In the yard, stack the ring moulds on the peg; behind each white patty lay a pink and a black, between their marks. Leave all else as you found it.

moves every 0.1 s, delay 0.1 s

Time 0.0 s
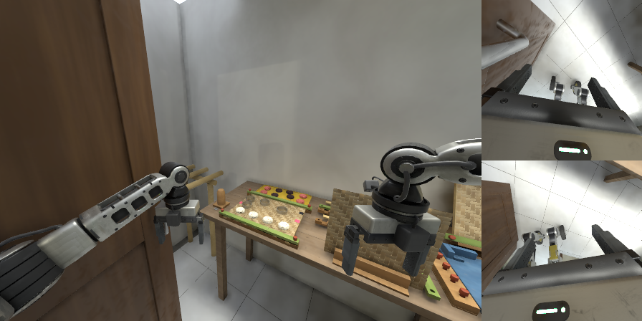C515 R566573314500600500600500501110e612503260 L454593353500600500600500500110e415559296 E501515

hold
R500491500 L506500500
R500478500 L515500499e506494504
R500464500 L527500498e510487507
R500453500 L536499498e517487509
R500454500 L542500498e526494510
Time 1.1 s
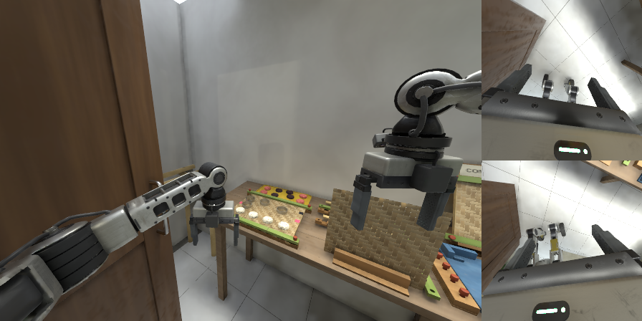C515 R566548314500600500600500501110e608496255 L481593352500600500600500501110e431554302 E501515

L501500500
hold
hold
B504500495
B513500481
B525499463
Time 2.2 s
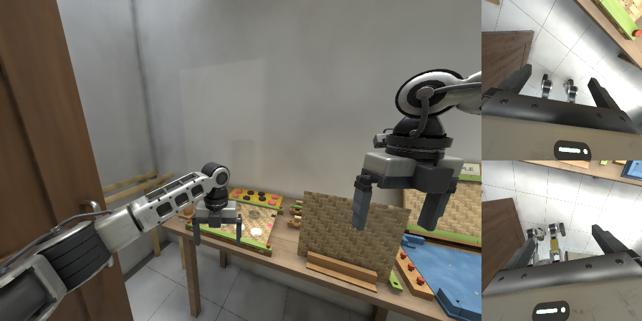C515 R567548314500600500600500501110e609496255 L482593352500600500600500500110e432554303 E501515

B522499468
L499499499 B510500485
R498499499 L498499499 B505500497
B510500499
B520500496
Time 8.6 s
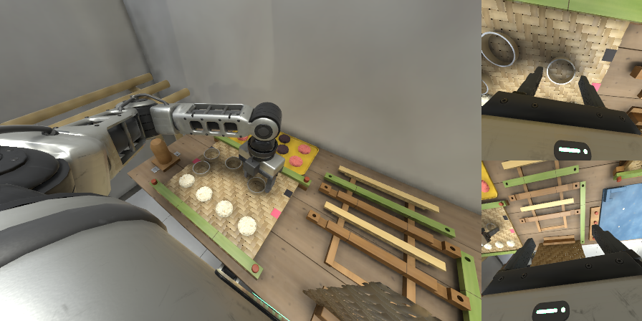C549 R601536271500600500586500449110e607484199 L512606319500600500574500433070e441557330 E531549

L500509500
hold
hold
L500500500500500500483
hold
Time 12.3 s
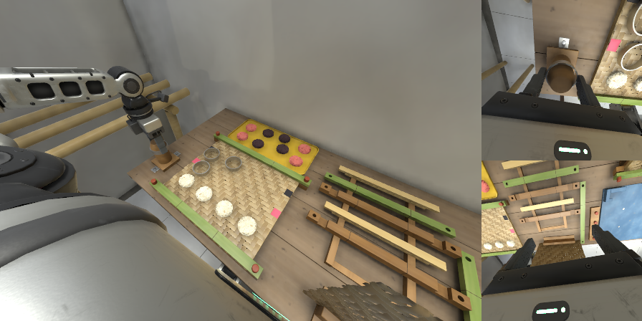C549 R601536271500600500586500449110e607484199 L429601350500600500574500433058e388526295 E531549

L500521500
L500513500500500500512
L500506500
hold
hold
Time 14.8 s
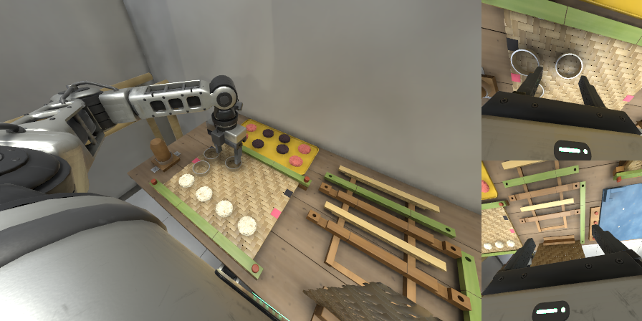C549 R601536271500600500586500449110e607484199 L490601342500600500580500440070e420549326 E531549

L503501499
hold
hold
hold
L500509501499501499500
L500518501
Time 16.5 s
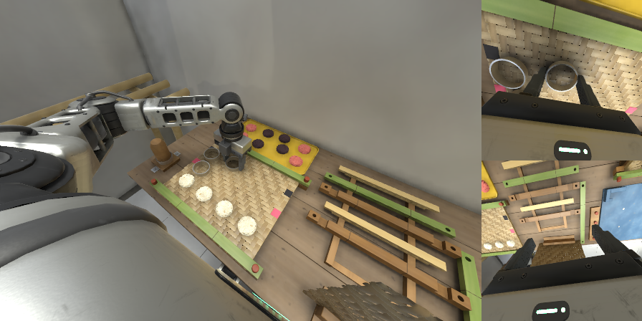C549 R601536271500600500586500449110e607484199 L493610342500600500580500440058e423553326 E531549

L497479500
L486472502
L473471504
L461477505
L454484506
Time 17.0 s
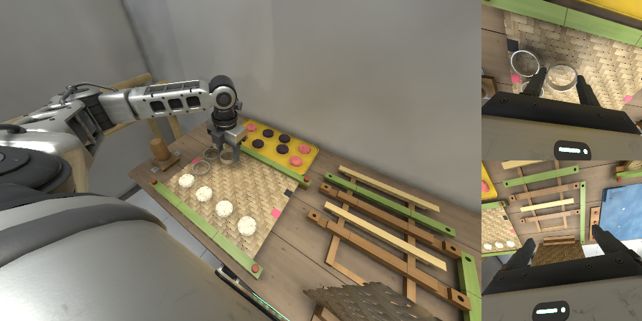C549 R601536271500600500586500449110e607484199 L487599343501600500580500440058e417547324 E531549

L452487507
L452488507
L453488507
L452488507
L452489507
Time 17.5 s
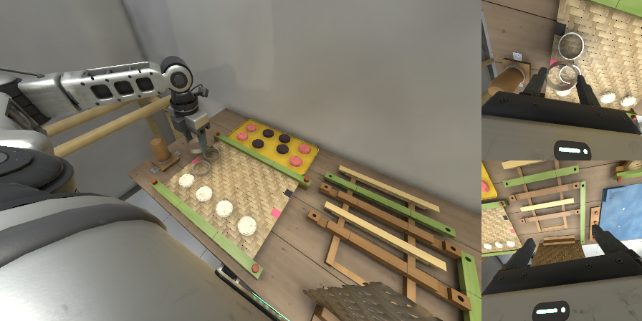C549 R601536271500600500586500449110e607484199 L461592346501600500580499440058e398536311 E531549

L451491507
L452494507
L455498506e487488477
L465500505
L477499504
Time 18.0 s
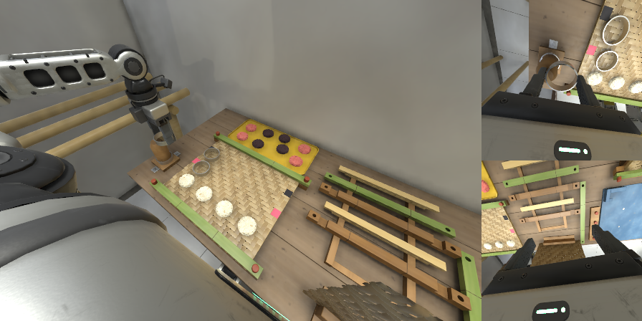C549 R601536271500600500586500449110e607484199 L435588349500600500580499440058e388526295 E531549

L488500502
hold
L500500500
hold
L500501500
L500510500
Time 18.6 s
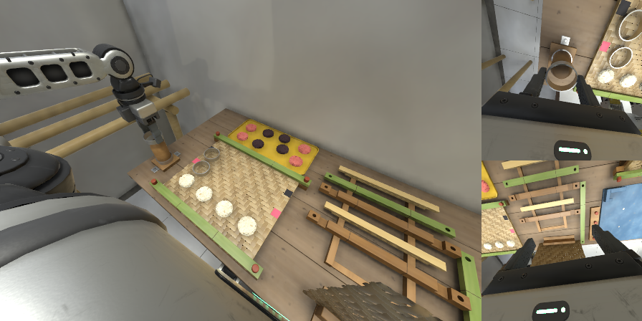C549 R601536271500600500586500449110e607484199 L429587350500600500580500440058e386525292 E531549

L500521500
L501530500
L501535500
L500531500
L500523500
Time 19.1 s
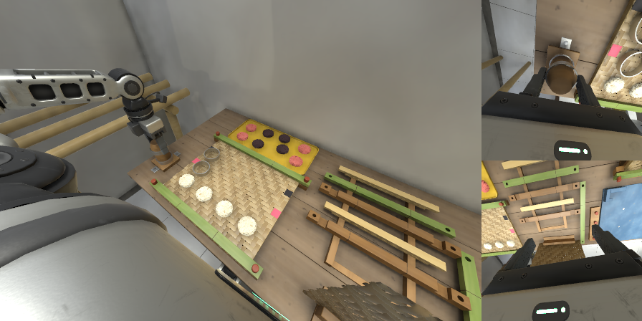C549 R601536271500600500586500449110e607484199 L429602350500600500580500440058e387526295 E531549

L500516500
L499511500500500500512
L500506500
hold
hold
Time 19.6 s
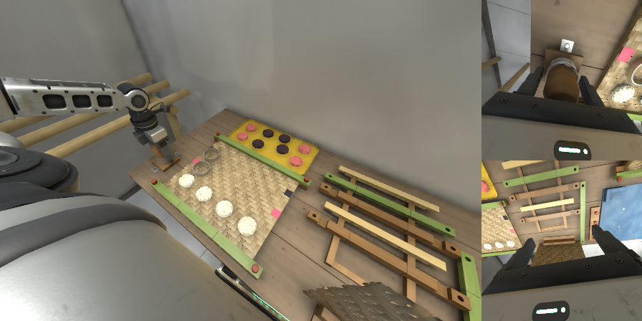C549 R601536271500600500586500449110e607484199 L429608350500600500580500440070e388527297 E531549

L500497500
L500488500
L500476500
L500462500
L502455500
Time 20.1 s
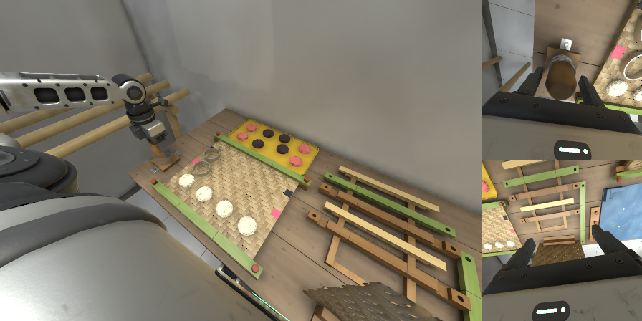C549 R601536271500600500586500449110e607484199 L429601350500600500580500440070e388526295 E531549

L517463500500499500500
L533478501500497500500
L544494502499497500500
L549506503500497500500
L550516502500497500500
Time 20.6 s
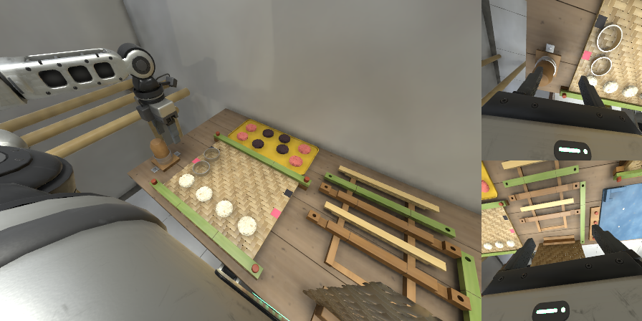C549 R601536271500600500586500449110e607484199 L444588351500600500582499443070e390529300 E531549

L548522501500497500500
L546525502500497500500
L542525502500497500500
L533520501500497500500e523515518
L522513500e515508511
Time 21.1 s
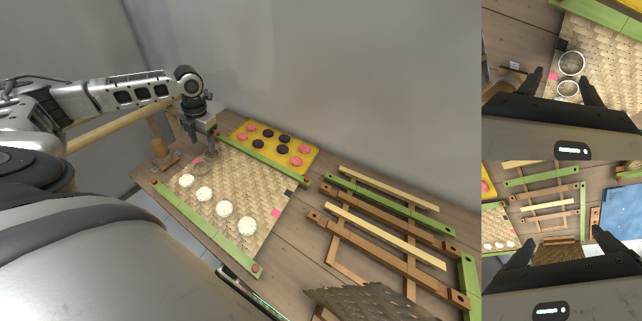C549 R601536271500600500586500449110e607484199 L469600352500600499585500448070e405542316 E531549

L511506500e507503505
hold
hold
L500500500
L500501500
L500509501
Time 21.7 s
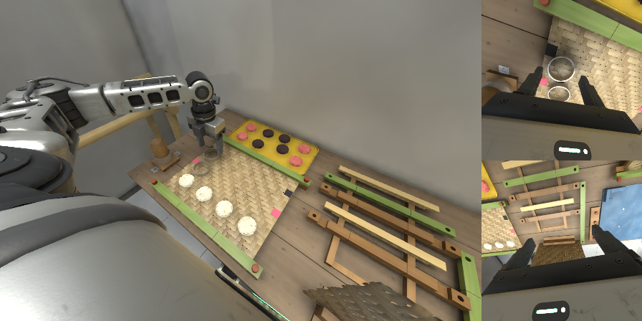C549 R601536271500600500586500449110e607484199 L473602352500600500586500449070e409544320 E531549

L500517501
L500519500
L500516500501500500500
L500509500
hold
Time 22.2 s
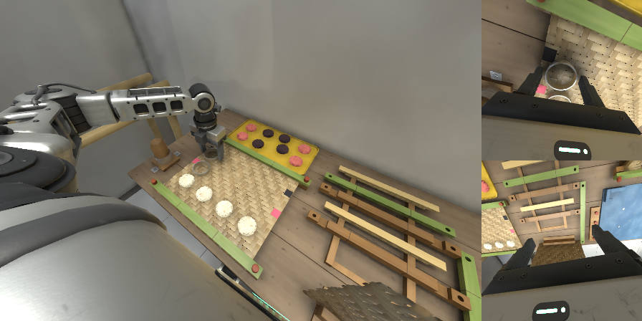C549 R601536271500600500586500449110e607484199 L473610353500600500586500449070e410546319 E531549

hold
L500500500500500500483
hold
hold
hold
L500498500500500500494
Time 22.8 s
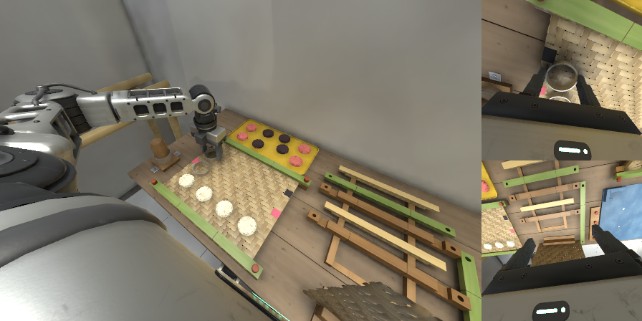C549 R601536271500600500586500449110e607484199 L473610353500600500586500449058e410546319 E531549

L500488500
L497477500
L486469499
L473466499
L462470498
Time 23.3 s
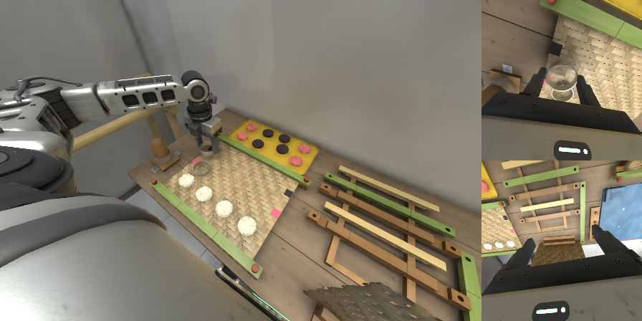C549 R601536271500600500586500449110e607484199 L469600352500600501586500449058e407543318 E531549

L455476498
L452481498
L451484498
L451490498
L453495498
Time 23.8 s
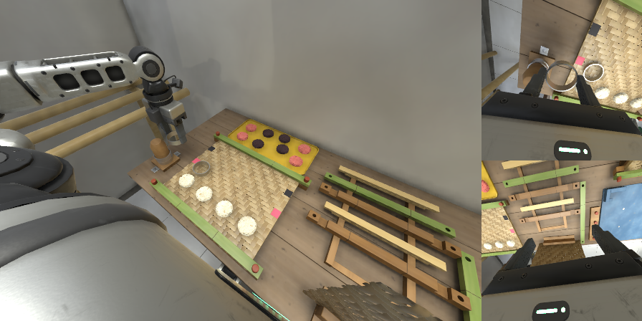C549 R601536271500600500586500449110e607484199 L444588351500600501586500449058e392531303 E531549

L462499498
L474500499
L487500500
hold
hold
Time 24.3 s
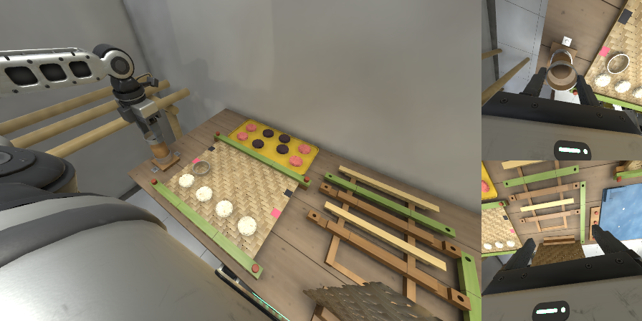C549 R601536271500600500586500449110e607484199 L429587350500600500586500449058e387524292 E531549

hold
L500513500
L499526500
L499532501
L500530501
L500523500
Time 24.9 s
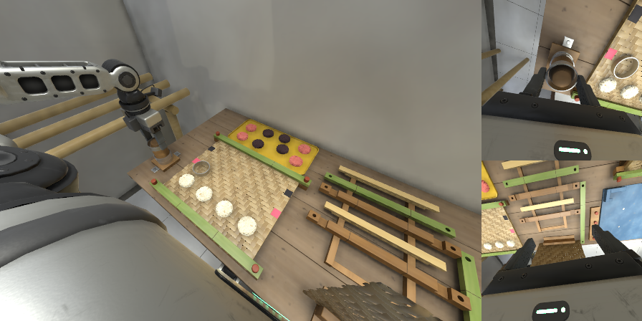C549 R601536271500600500586500449110e607484199 L429597350500600500586500449058e387524294 E531549

L500514500500500500512
L501507499
L500500500
L500487500
L501473500
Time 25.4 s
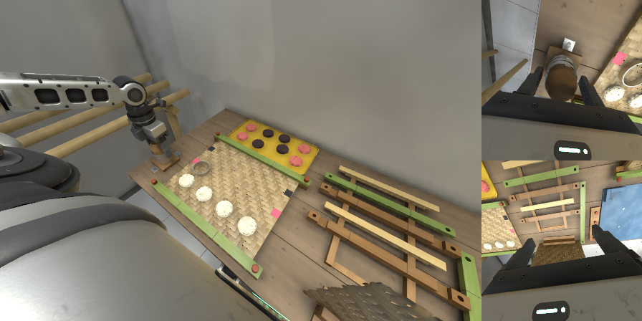C549 R601536271500600500586500449110e607484199 L429604350500600500586500449070e388525295 E531549

L505462498500499500500e497499494
L511458495e498502496
L528475489500498500500
L544496483500497500500
L549512481499496500500
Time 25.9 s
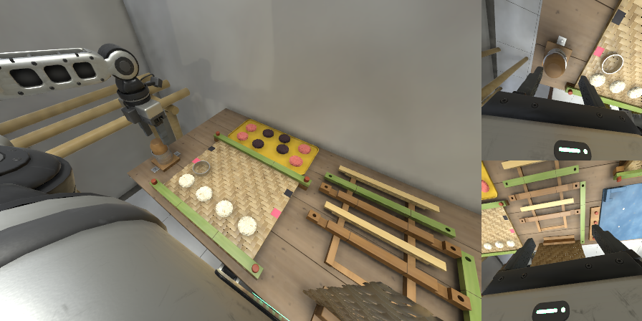C549 R601536271500600500586500449110e607484199 L435587348500600501587500450070e387525294 E531549

L548520481499496500500
L545526482500496499500
L541528483500497499500
L532524487500498500500
L522517491500498500500
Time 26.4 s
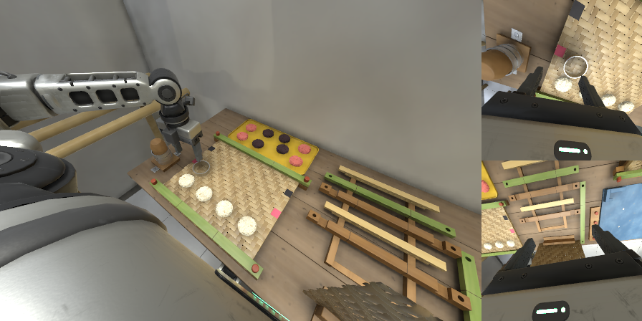C549 R601536271500600500586500449110e607484199 L460598338500600500590500456070e395535307 E531549

L511508495
hold
L500500500
hold
L500502500
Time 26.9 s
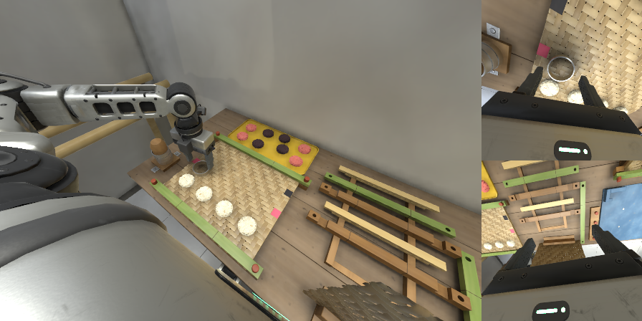C549 R601536271500600500586500449110e607484199 L466602336500600500591500458070e399538311 E531549

L499509501
L499517501
L500519501
L500516500
L500509501
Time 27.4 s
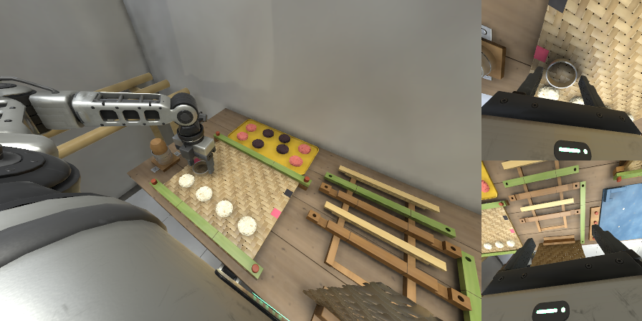C549 R601536271500600500586500449110e607484199 L466609336500600500591500458070e399540312 E531549

L500503500
hold
L500500500499501500482
hold
L500500500500500500500
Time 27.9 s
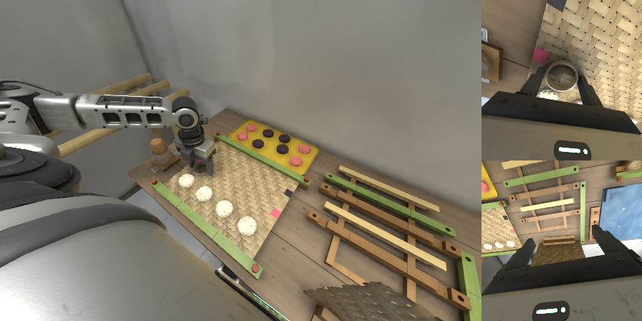C549 R601536271500600500586500449110e607484199 L466611336500600499590500457058e400541312 E531549

hold
L500498500
L500489500
L498478501
L489470504
L479466508
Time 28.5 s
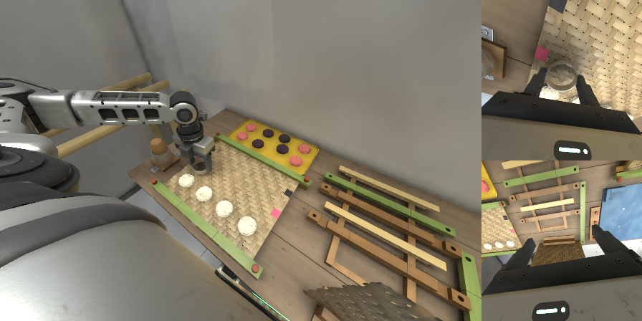C549 R601536271500600500586500449110e607484199 L466606336500600500591500457058e399539311 E531549

L470469512
L463474515
L459479516
L457484517
L457490517
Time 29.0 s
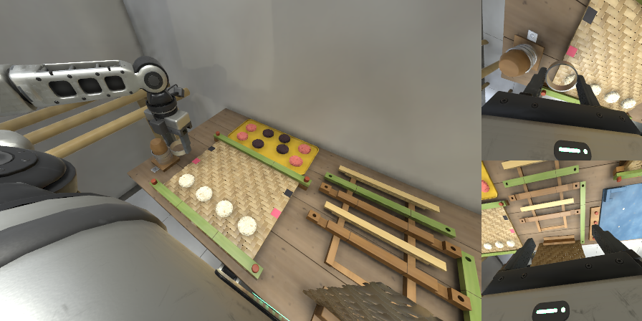C549 R601536271500600500586500449110e607484199 L449590343500600499590499457058e391529301 E531549

L459496516e491492483
L467499512
L478500509
L489500504
L497500501
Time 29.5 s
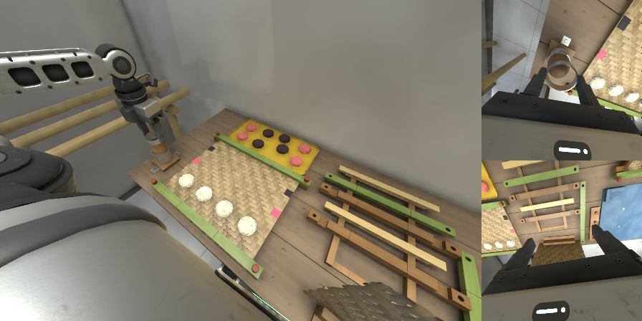C549 R601536271500600500586500449110e607484199 L430587350500600499590499457058e387524293 E531549

hold
hold
L500510500
L500521500
L500524500
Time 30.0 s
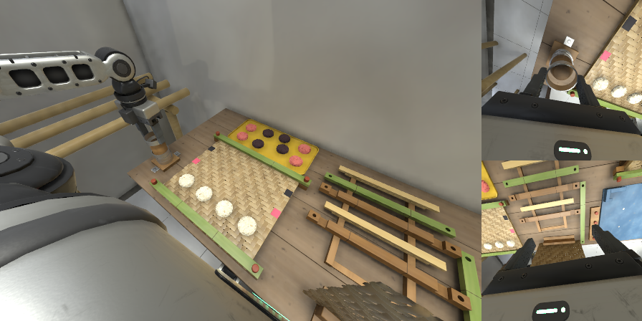C549 R601536271500600500586500449110e607484199 L429590350500600499590500457058e387524293 E531549

L500521501
L500516500
L500511500500500500512
L500506500
hold
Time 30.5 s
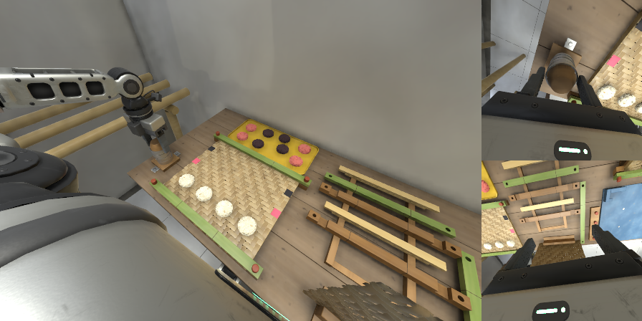C549 R601536271500600500586500449110e607484199 L429600350500600499591500457070e387525295 E531549

hold
L501497500
L501487500
L502476501
L510471505
